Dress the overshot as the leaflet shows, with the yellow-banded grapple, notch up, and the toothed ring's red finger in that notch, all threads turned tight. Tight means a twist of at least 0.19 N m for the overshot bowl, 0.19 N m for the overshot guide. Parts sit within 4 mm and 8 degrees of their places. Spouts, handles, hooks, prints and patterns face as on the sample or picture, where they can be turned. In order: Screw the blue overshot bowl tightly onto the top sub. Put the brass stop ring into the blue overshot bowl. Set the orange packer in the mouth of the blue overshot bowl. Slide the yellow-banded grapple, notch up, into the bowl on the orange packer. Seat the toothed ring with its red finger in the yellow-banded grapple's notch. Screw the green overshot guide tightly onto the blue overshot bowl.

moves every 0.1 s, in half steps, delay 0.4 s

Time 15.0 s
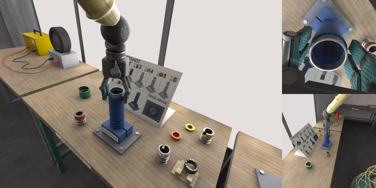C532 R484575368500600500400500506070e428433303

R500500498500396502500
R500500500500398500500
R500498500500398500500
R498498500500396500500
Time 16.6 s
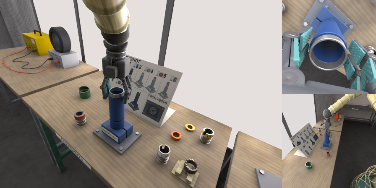C532 R484575368500600500597500476070e478461262

R498500500500566500500
R498500500500594500500e461456529
R498500500498604500500
R498500500498604500500
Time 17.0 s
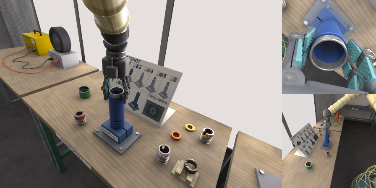C532 R484575368500600500598500480061e479462261

R498500500498604498500
R498500500498604498500
R498500500498602498500
R498500500496602499500
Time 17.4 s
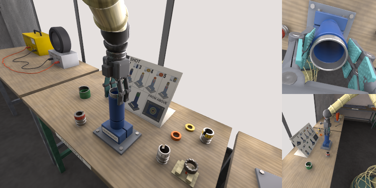C532 R484575368499600501568501427060e471454267

R498500500496604499500
R498500500496604499500
R498500500496602501500
R498500500496602501500
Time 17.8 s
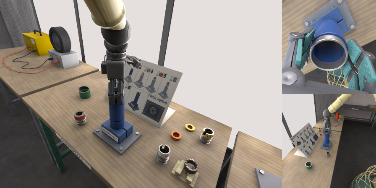C532 R484575368499600502497502400060e459443276

R498500500496604501500
R498500500496604501500
R498500500498602500500
R498500500498602500500
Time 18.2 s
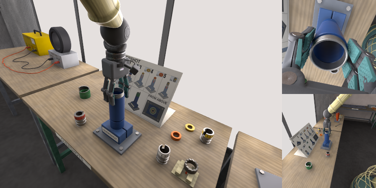C532 R484576368500600502421501439060e440435292

R498500500498602500500
R498500500498602500500
R498502500500604500500
R498502500498604498500
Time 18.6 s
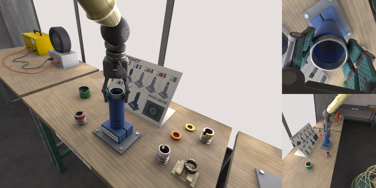C532 R484576368500600501400500503060e429433302

R498502500498602498500
R498502500498602498500
R498502500498604498500
R498502500496604499500e430540573
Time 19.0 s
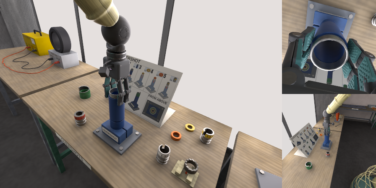C532 R484576368499600501431499573060e416434315

R498502500496602501500
R498502500496602501500
R498502500496602501500e441552566
R498502500496602501500
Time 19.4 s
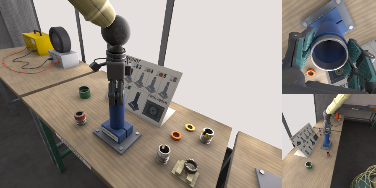C532 R484576368500600502503498600060e403439327

R498502500496604501500
R498502500497604503500
R498502500498602502500e464556549
R498502500498584502500
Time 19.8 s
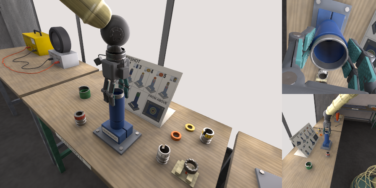C532 R484576368500600502572499569060e390447340

R498502500498552502500
R498502500498526502500
hold
hold
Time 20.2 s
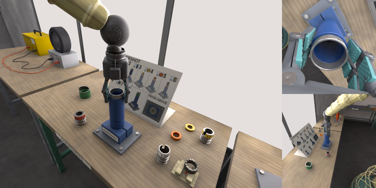C532 R484576368501600501600499498060e380459351

hold
R498502500500498502510
hold
hold
